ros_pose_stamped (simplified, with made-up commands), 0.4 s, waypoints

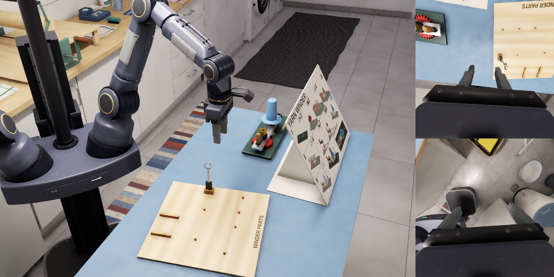R 375 -425 1169, 0 0 -100, 0 -100 0, 110. L 377 433 1049, 0 0 -100, 69 -72 0, 47. Base. Camera 1341 -19 1768, -76 32 -57, 41 91 -4
right_pose: {position: {x: 0.3746, y: -0.4245, z: 1.1686}, orientation: {x: 1.000, y: 0.000, z: -0.001, w: 0.000}}
right_gripper: {position: 0.1100}
left_pose: {position: {x: 0.3773, y: 0.4331, z: 1.0490}, orientation: {x: -0.928, y: -0.373, z: 0.000, w: 0.002}}
left_gripper: {position: 0.0470}
base: {forward: 0.0000, left: 0.0000, turn_left: 0.000}

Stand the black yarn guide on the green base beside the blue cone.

right_pose: {position: {x: 0.3745, y: -0.4244, z: 1.1686}, orientation: {x: 1.000, y: 0.000, z: 0.000, w: 0.000}}
left_pose: {position: {x: 0.4137, y: 0.3719, z: 1.0032}, orientation: {x: -0.902, y: -0.431, z: 0.000, w: 0.002}}
base: {forward: 0.0002, left: -0.0002, turn_left: -0.001}
